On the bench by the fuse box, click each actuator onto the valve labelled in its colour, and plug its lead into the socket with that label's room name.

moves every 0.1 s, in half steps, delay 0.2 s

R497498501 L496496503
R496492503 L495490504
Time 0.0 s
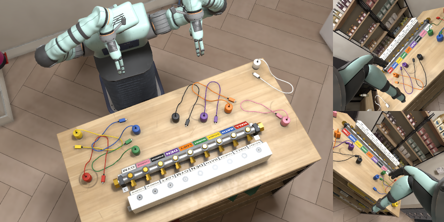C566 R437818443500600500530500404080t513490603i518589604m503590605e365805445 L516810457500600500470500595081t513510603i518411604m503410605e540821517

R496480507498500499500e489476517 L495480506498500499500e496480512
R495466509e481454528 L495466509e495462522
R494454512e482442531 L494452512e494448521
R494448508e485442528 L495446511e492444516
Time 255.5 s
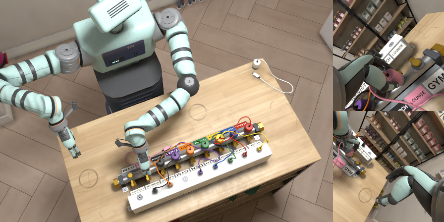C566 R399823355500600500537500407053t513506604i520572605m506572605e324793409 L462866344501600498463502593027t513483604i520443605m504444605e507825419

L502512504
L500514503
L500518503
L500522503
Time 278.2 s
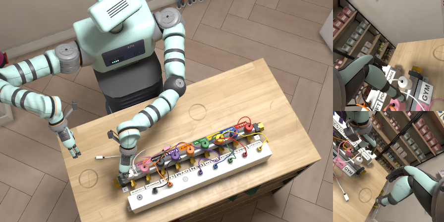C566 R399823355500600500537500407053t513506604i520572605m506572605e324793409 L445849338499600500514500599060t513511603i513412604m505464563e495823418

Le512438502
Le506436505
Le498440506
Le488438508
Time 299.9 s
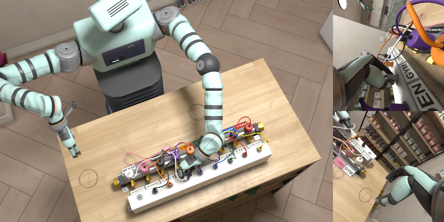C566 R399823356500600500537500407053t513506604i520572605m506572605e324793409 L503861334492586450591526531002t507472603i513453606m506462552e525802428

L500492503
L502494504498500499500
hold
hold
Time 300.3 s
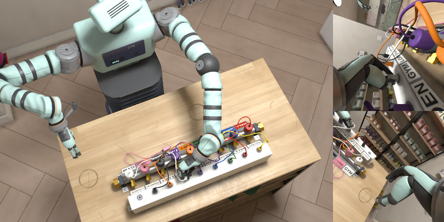C566 R399823355500600500537500407053t513506604i520572605m506572605e324793409 L503860333494587451592524531003t509473604i514454606m506462552e526801428

hold
L499498504t506484495i503515493
L499500504t502495499i501505498
Lt500501500i500499500
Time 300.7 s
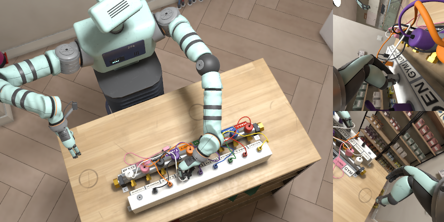C566 R399823355500600500537500407053t513506604i520572605m506572605e324793409 L503860333495587451592523531003t510474604i514454606m506462552e526801429

Lt500501500i499499500
L499494507t501502500i499499500
L499484510t501502500i499498500
L497470516t502505500i499493500m500500501
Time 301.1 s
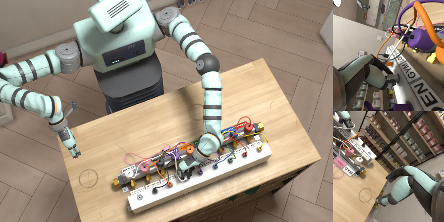C566 R399823355500600500537500407053t513506604i520572605m506572605e324793409 L503860333495587451592523531006t509476604i514452606m506462552e526801428

L493458523t502511500i499487499m500503503
L492450528t502509500m500503505
L494448529t502504500m500501504
L495456525t501499500i500497500m500500505
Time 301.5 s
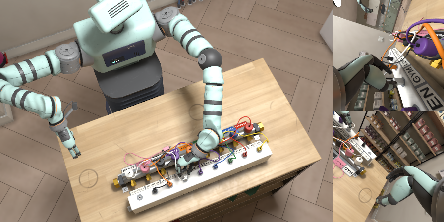C566 R399823355500600500537500407053t513506604i520572605m506572605e324793409 L501854337495587451592523531017t511483604i513443605m506463554e528796431

L497470516t501497500m499499505
L499484507
Lm500499503
hold
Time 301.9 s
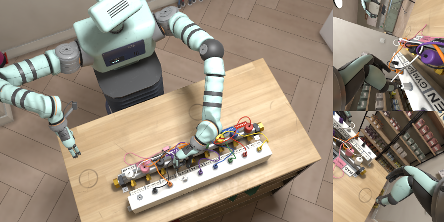C566 R399823355500600500537500407053t513506604i520572605m506572605e324793409 L500846341495587451592523531020t513483604i512438605m505464561e529787436

Lm500500501
hold
Rt500498500i500503500m499496499
Rt499493501i497509501m499482492
Rt500487500i495513500m499471477
Rt500486499i495513498m500471467
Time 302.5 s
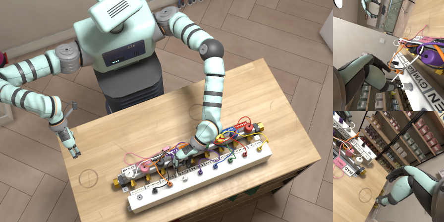C566 R399823355500600500537500407053t513505604i520574606m505569604e324793409 L500846340495587451592523531020t513483604i513438605m505464562e529787436

Rt500490498i496508498m501483468
hold
hold
Rm500500496
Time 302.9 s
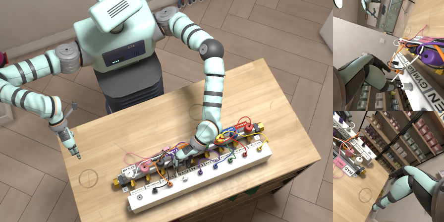C566 R399823355500600500537500407059t513491604i514588604m505537568e324793409 L500846340495587451592523531020t513483604i513438605m505464562e529787436

Rm500500498
hold
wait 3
Re503494500
Re503484505
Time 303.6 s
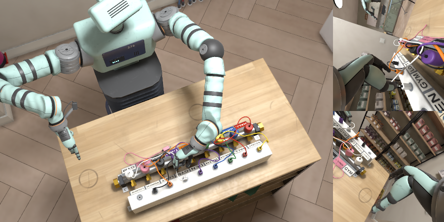C566 R399823355500600500537500407060t513490603i513589604m505537562e324793409 L500846340495587451592523531020t513483604i513438605m505464562e529787436

Re505480507
Re505480507
hold
Re505482507
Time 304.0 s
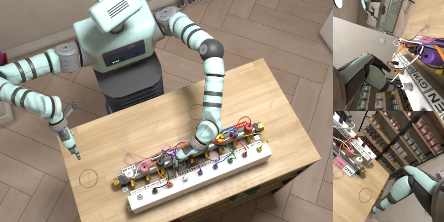C566 R399823355500600500537500407060t513490603i513589604m505537562e324789411 L500846340495587451592523531020t513483604i513438605m505464562e529787436

Re506478508
Re506478508
Re508474509
Re509472511
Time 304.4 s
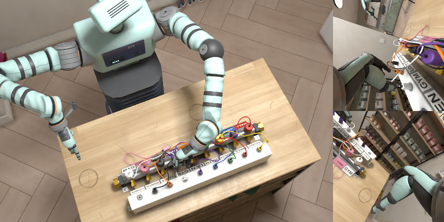C566 R399823355501600500537500407060t513490603i513589604m505537562e325786413 L500846340495587451592523531020t513483604i513438605m505464562e529787436

Re511470512
Re511470512
hold
hold
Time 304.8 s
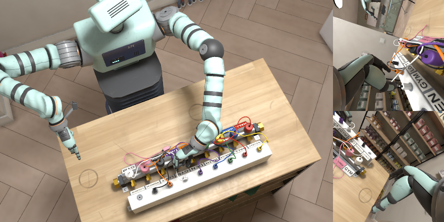C566 R399823355500600500537500407060t513490603i513589604m505537562e326780416 L500846340495587451592523531020t513483604i513438605m505464562e529788436

hold
hold
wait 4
Le507512498
Le523526504
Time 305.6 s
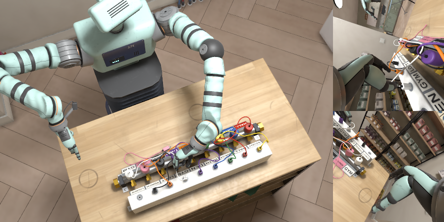C566 R399823355500600500537500407060t513490603i513589604m505537562e327780416 L500846340495587451592523531020t513483604i513438605m505464562e529787436

Le533540504
L502496504e536548504
Re504494501 Le531552503
Le526552501
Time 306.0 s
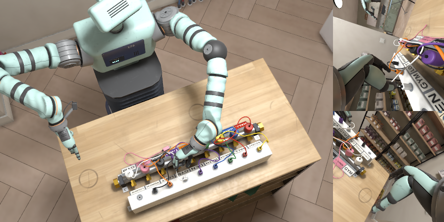C566 R399823355500600500537500407060t513490603i513589604m505537562e327780416 L500846340495587451592523531020t513483604i513438605m505464562e535794437

Le523556501
Le518558500
Le514564499
Le508568494
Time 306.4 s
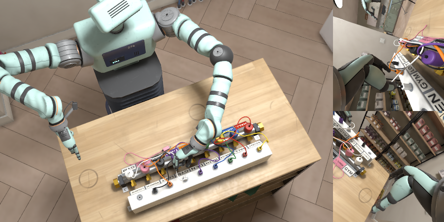C566 R399823355500600500537500407060t513490603i513589604m505537562e327779417 L500846341495587451592523532020t513483604i513438605m505464562e540803438

L502496501e501566493
Le495566490
Le489570491
Le482570487
